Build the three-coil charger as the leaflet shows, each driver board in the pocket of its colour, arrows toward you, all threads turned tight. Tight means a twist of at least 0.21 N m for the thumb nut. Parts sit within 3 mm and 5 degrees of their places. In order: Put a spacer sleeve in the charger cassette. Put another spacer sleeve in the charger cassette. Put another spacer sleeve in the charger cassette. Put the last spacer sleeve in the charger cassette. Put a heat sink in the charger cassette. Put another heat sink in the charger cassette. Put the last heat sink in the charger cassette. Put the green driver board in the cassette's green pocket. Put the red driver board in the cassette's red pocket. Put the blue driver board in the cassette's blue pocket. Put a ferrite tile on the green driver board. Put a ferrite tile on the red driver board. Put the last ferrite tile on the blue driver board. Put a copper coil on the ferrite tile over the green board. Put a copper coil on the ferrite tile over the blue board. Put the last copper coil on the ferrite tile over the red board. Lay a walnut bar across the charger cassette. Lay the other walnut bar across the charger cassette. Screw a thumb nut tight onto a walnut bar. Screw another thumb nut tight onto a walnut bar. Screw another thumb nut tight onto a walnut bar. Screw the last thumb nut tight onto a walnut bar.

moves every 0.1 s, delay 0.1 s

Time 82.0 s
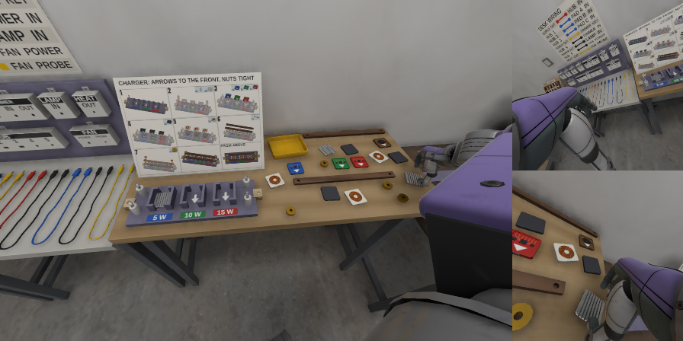C549 R630619352508600497533500594034t516513609i515581610m506543574r490540566e618517278 L404532217500600500553500415096t515512623i521394624m504394625r487393622e417530138 E468549

hold
R499507500499499500500
R498514500
R499515500
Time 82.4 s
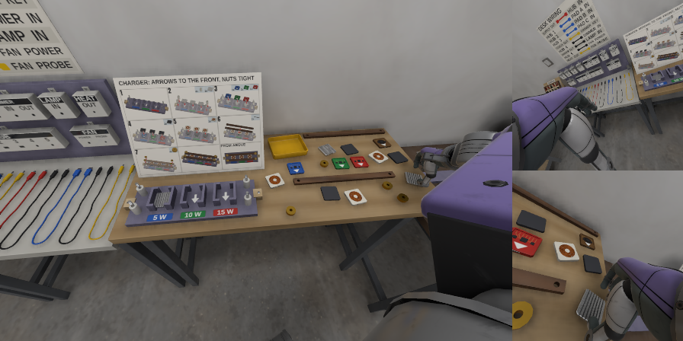C549 R630622352508600497533500595034t516513609i515581610m506543574r490540566e618519279 L404532217500600500553500415096t515512623i521394624m504394625r487393622e417530138 E468549

R499512501t500503497i500497497
R500509500t501505497i501495497
R500506500t501505498i501495498
Rt501505499i501496499
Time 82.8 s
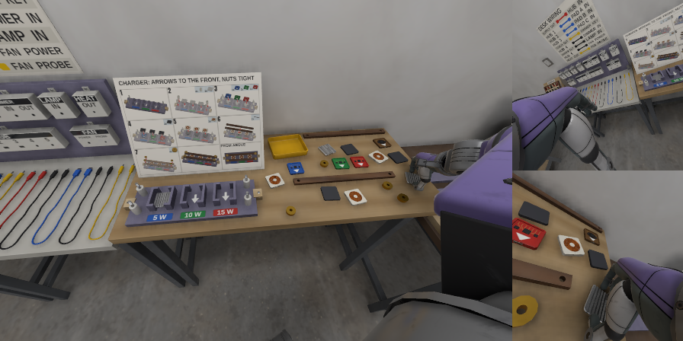C549 R630626352508600497533500594028t516517607i516577608m506543574r490540566e618522280 L404532217500600500553500415096t515512623i521394624m504394625r487393622e417530138 E468549

Rt500502500i500498500
Rt500504499i500496499m500500498r500500499
Rm500500497r500500497
R500502500
Rm500500498r500500497
hold
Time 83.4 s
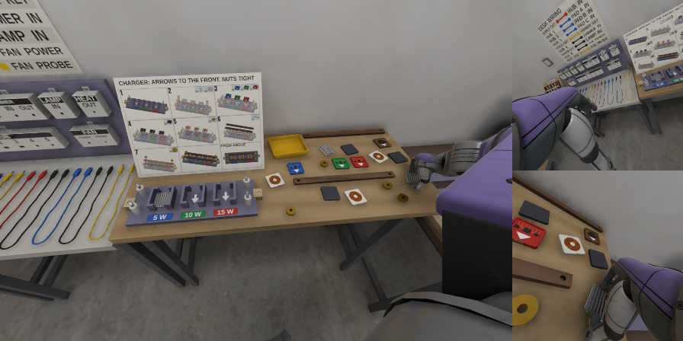C549 R630626352508600497533500595028t516518607i516577607m506543571r490540562e618522280 L404532217500600500553500415096t515512623i521394624m504394625r487393622e418530138 E468549

hold
R494492499
R486484497500499500500
R472483494499497499500t500504499i501494499m500501499r500501500
R458487490498496499500
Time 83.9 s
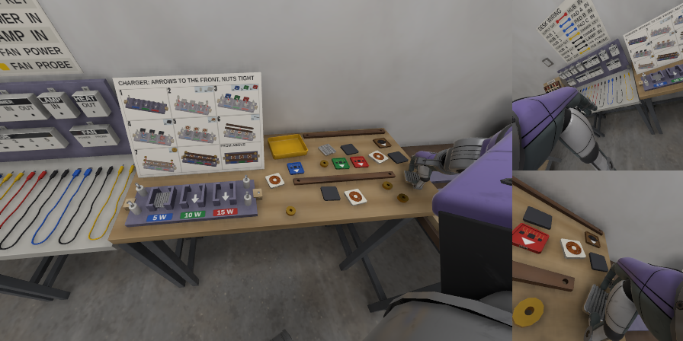C549 R625621351509600497532500595027t516518607i516577608m506543570r490540562e618518277 L404532217500600500553500415096t515512623i521394624m504394625r487393622e417530138 E468549

R452491489499496499500t500505499i501492498m500500498r500501499
R449493490499496499500t500506499m500500498r500500498
R450494490498496499500t500507498i501491497m500500497r500500498
R450495489498496499500e500506504
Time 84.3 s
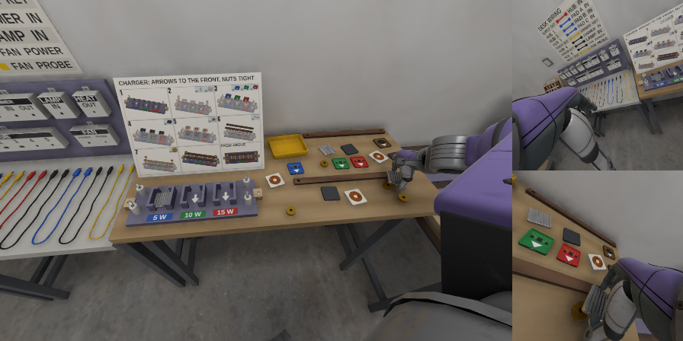C549 R604617346511599496526501597028t516517607i516577608m506544568r490541560e619518276 L404532217500600500553500415096t515512623i521394624m504394625r487393622e417530138 E468549

R449495489498496499500t500509498i501490497m500500498r500501498
R450495489498496499500
R450495489498495499500t500511497i502489496m500501498
R449495489499495499500
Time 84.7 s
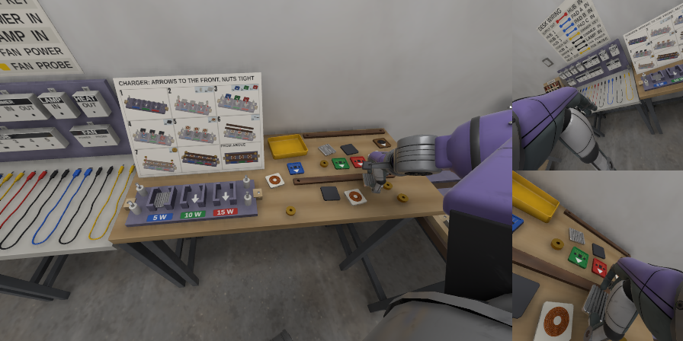C549 R582615341513599494520504598028t516518607i516577608m506544566r490542558e617522282 L404532217500600500553500415096t515512623i521394624m504394625r487393622e417530138 E468549

R450495489499496499500t500512497i502488496r500501499
R450495490498496499500
R450495491498496499500t500512496i502487496m500500499r499501498
R450495491498496499500
